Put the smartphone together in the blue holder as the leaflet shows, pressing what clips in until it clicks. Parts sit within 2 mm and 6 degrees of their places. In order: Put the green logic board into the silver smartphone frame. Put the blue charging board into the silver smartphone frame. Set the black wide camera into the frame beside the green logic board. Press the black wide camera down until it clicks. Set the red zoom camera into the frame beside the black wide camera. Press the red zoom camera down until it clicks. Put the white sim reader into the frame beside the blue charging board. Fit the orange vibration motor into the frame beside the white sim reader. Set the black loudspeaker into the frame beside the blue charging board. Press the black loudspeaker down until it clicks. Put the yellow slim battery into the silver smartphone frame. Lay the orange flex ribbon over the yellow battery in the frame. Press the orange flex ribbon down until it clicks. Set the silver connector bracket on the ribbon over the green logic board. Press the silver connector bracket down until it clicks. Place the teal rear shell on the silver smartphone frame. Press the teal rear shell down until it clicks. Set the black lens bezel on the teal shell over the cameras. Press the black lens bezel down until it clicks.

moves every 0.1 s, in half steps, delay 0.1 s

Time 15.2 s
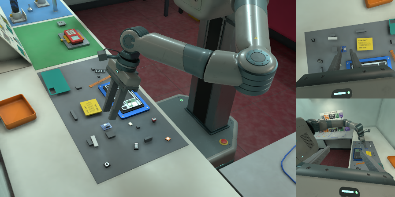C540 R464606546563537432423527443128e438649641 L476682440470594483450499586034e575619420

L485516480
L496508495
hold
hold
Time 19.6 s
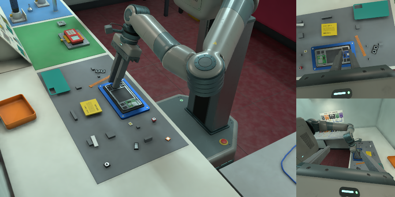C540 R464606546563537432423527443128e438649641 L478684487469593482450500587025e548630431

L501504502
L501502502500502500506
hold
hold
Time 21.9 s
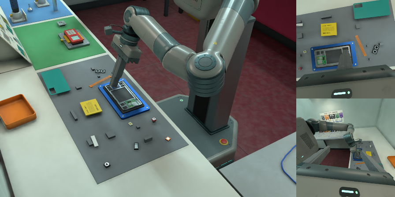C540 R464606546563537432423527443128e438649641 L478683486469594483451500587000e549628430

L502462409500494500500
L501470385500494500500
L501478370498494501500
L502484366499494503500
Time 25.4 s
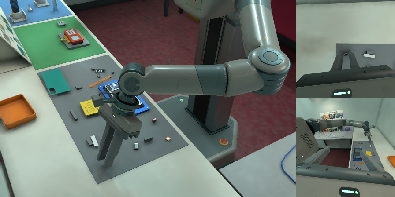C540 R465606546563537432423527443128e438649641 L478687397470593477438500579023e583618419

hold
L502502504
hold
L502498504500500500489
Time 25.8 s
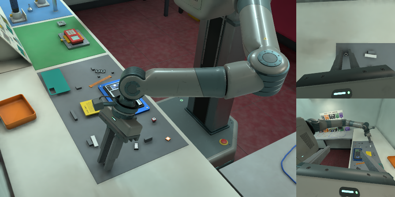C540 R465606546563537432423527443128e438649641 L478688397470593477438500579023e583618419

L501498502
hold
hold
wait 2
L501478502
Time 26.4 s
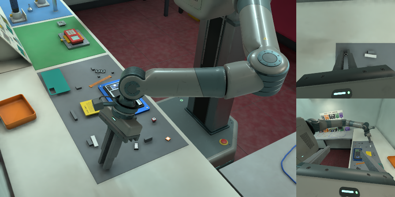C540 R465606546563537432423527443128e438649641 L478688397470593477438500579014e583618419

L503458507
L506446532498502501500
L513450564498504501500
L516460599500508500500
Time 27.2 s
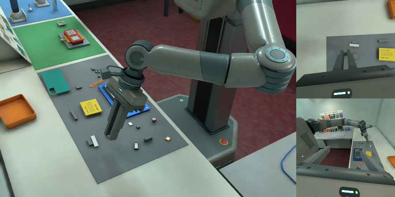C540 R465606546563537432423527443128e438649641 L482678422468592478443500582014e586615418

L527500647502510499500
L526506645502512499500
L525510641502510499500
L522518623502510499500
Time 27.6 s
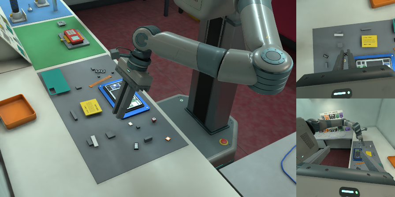C540 R465606546563537432423527443128e438649641 L486679445467592480448500585014e583618419

L518522598
L512522562
L506516532500502500500
hold
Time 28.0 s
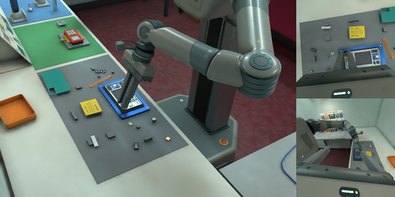C540 R464606546563537432423527443128e438649641 L488682457467592481450500587014e579622420

hold
hold
L503500501
hold
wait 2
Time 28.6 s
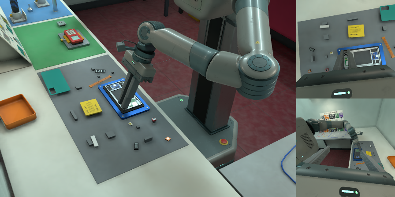C540 R464606546563537432423527443128e438649641 L488683458467592481451500587014e579622420

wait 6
L502502499
L502506499
L503508501
L501506502
hold
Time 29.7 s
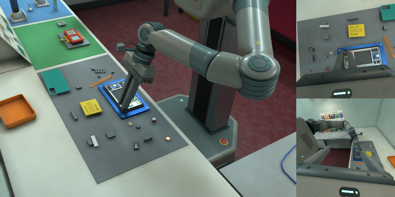C540 R464606546563537432423527443128e438649641 L488684457467592481451500587014e579623420

L501500502500500500506
hold
hold
hold
hold
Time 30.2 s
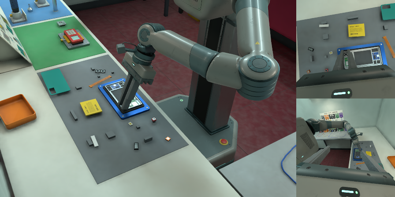C540 R464606546563537432423527443128e438649641 L488685458467592481451500587014e579623420

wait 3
L501496502
L501494502500500500480
L499494503
L496496502
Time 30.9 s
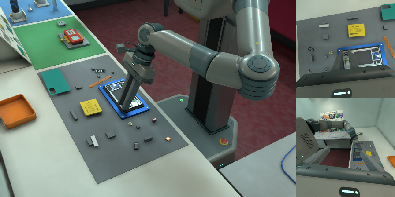C540 R464606546563537432423527443128e438649641 L488684458467592481451500587000e579623420

hold
L498500501
L501506502
L501512502e496502502
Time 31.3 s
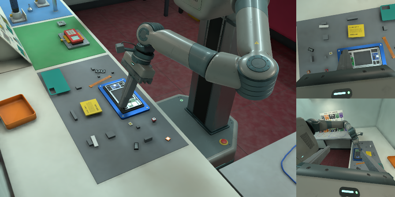C540 R464606546563537432423527443128e438649641 L487684458467592481451500587000e578623420

L503518501e498502501
L503522501
hold
hold
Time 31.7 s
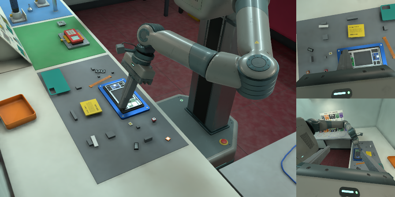C540 R465606546563537432423527443128e438649641 L487685458466592481451500587000e578623420

L503520501
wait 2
L503502501
L506486500
L522474491503500497500
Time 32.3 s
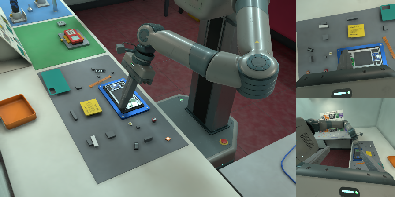C540 R464606546563537432423527443128e438649641 L487685458466592481451500587000e578622420

L543466478503498497520
L570470465502496495500
L588480456502496495500
L598494449504496494500
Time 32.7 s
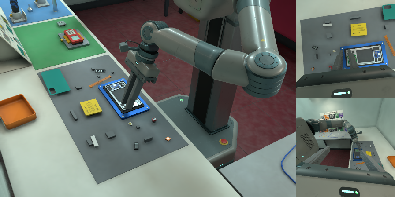C540 R464606546563537432423527443128e438649641 L495681454469593482450500586020e588618418

L598502449504496494500
L584512457504496494500
L564518467502496495500
L538518482
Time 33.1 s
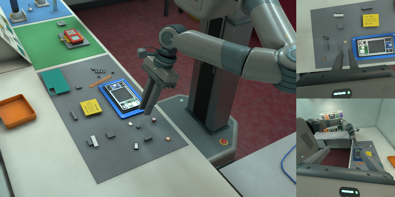C540 R465606546563537432423527443128e438649641 L509681446472594483448500585020e605614418

L519514492
L506508498
hold
hold
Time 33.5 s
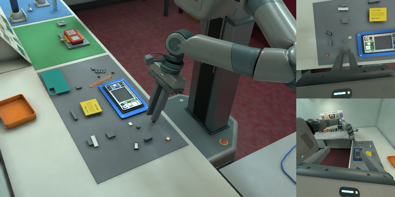C540 R464606546563537432423527443128e438649641 L513684444473595483447500585020e607614419

hold
L503504501500506500500
L503510501500512500500
L503514501500512500500
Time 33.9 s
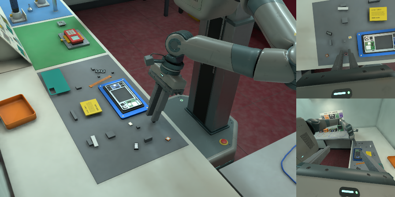C540 R465606546563537432423527443128e438649641 L513685444473595484449500586020e608614419

L501512502
hold
hold
hold
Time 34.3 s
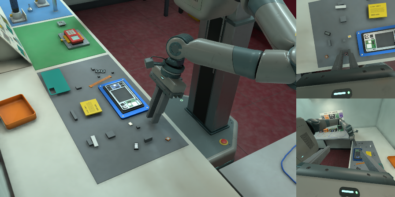C540 R465606546563537432423527443128e438649641 L513687444472595485452500588020e609614419

L501498502500500500489
hold
hold
hold
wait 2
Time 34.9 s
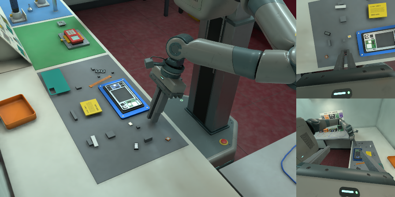C540 R465606546563537432423527443128e438649641 L513687444472595485452500588011e608614419

L501486502
L497474503e490488497
L478464515
L457464533
L430472550
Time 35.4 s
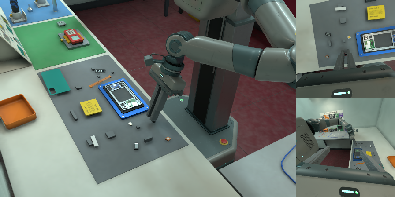C540 R465606546563537432423527443128e438649641 L511683445472595485452500588011e605613418

L411480562500498500500
L400490568
L400498568500498500500e358528512
L414508561
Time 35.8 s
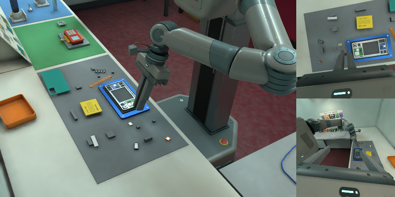C540 R464606546563537432423527443128e438649641 L497680454473595485451500587011e584618419

L433514549
L460516529
L480514515
hold
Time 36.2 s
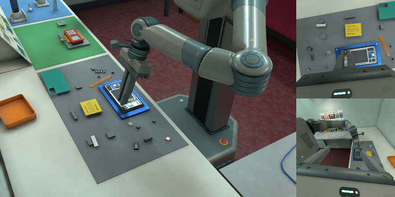C540 R464606546563537432423527443128e438649641 L486683461473595485451500587011e572621421

hold
hold
hold
hold
hold
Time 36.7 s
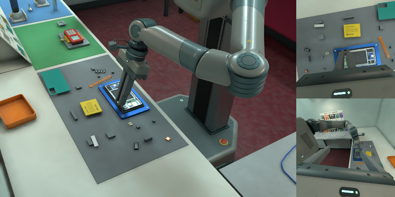C540 R464606546563537432423527443128e438649641 L486684462473595485451500587011e572622421

hold
L501502502
L501504502500498500500
L501506502
L503506501
hold
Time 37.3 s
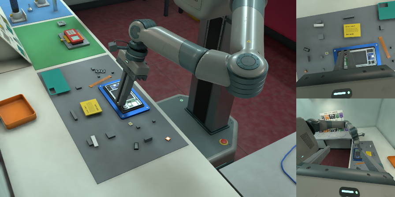C540 R464606546563537432423527443128e438649641 L486685462473595485450500587011e572622421

L503500501498500501506
hold
L501498502
hold
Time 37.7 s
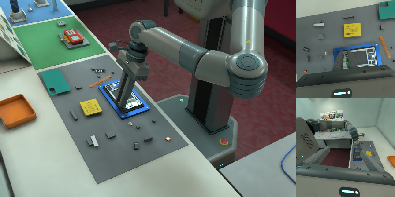C540 R464606546563537432423527443128e438649641 L486685462473595484450500587017e572623421

hold
L501496502
L501492502500500500483
L500494500
L499496498
hold
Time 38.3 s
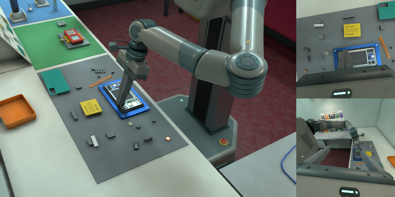C540 R464606546563537432423527443128e438649641 L485684462473595484450500587000e571622421

L500500500
L501506502
L501512502
L503518501
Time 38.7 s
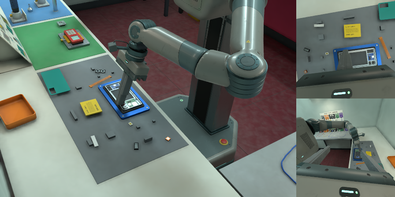C540 R464606546563537432423527443128e438649641 L485685462473595484450500587000e571623421

L503522501
hold
hold
hold
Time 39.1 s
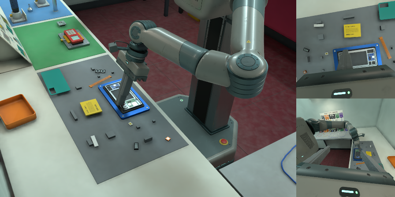C540 R465606546563537432423527443128e438649641 L485685462472595484450500587000e572623421

hold
L503502501
L502486499501504497500
L504478494502516499500
L507472486500532500518
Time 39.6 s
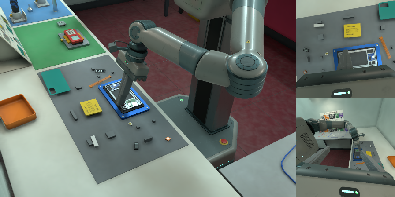C540 R464606546563537432423527443128e438649641 L485685461473595485452500587000e572622421

L511474480501550502500
L514482475501562502500
L512488471501568502500
L511492469501568502500e558470489
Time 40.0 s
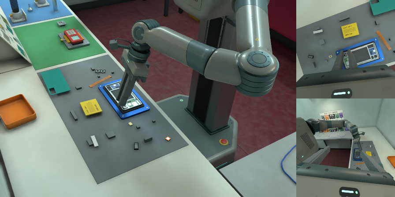C540 R465606546563537432423527443128e438649641 L487681458469595493477500597018e581618419

L512492471499570503500
L514494471499570503500
L517496472501570502500
L517498472501570502500
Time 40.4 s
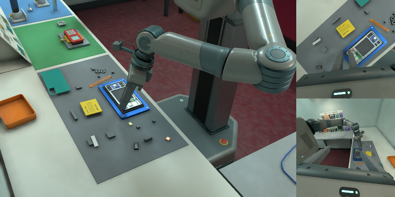C540 R464606546563537432423527443128e438649641 L489680453468595505516500599018e590614418

L517500472501570502500
L517500472501570502500
L517502472501570502500
L518504471500568500500
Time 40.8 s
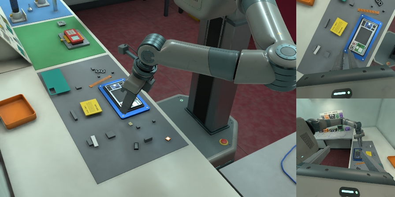C540 R465606546563537432423527443128e438649641 L491681448472594518553500585018e593613417

L515510474498560501500
L513514480498550501500
L510514487500532500500
L507512495
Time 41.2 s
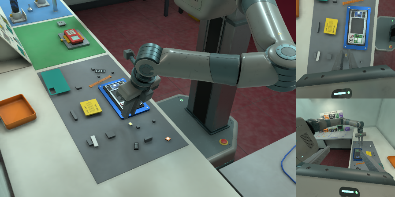C540 R465606546563537432423527443128e438649641 L493683444479594526577500563018e592614418

L502508499500506500500
hold
L501500502
hold
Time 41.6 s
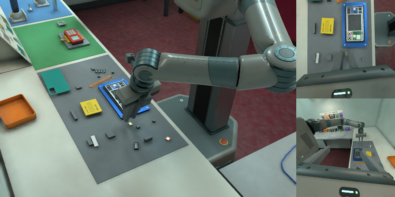C540 R465606546563537432423527443128e438649641 L494684443480594527580500560018e592614418

hold
L502512504500504500500
L503526503500510500500
L502528504
L501520502
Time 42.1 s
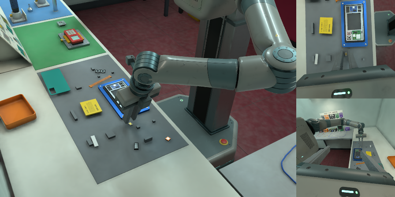C540 R465606546563537432423527443128e438649641 L494687443481594528582500557018e591615418

L501510502
hold
hold
L501498502498500501491
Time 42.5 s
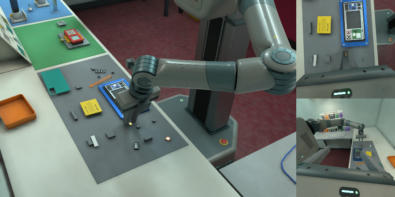C540 R465606546563537432423527443128e438649641 L494689443482594528583500556018e591616418

hold
hold
L502498499500500500497
hold
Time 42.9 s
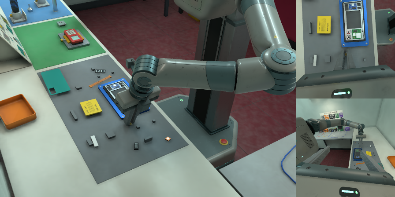C540 R465606546563537432423527443128e438649641 L494689443481594527583500556009e591616418

hold
L501498502
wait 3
L501476502e495486498
L500456506500498500500
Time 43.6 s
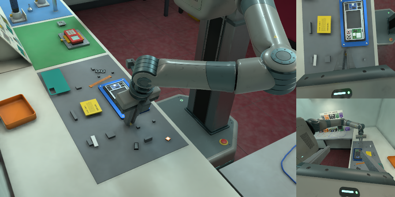C540 R465606546563537432423527443128e438649641 L494689443482594528583500556009e591616418

L497448520500484500500
L492454540500466500500
L487466557500448500500
L483476570500438500500
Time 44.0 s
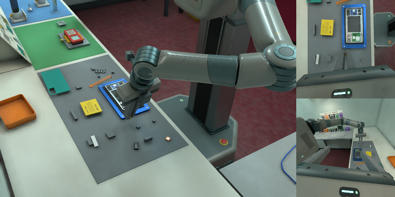C540 R465606546563537432423527443128e438649641 L493682447479594525576500565009e592613417

L483484576501432502500
L482488578501430502500
L482492578501428502500
L482494578501426502500
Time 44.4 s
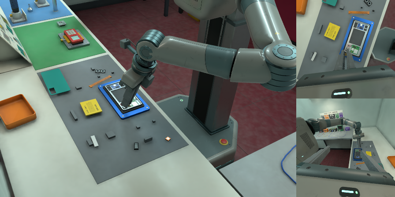C540 R465606546563537432423527443128e438649641 L490679459471594515547500588009e588614418

L484496578501426502500e428522510
L484498578502426499500e411526515
L486500577502428499500e400526519
L486502577500428500500
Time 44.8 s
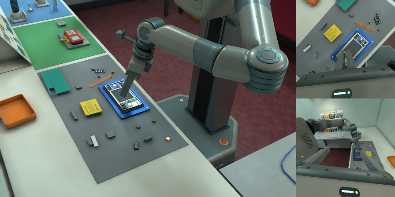C540 R465606546563537432423527443128e438649641 L487679471467594502507500600009e576618419

L488504576500428500500
L490508575500428500500
L490514567500436500500
L494518554500448500500
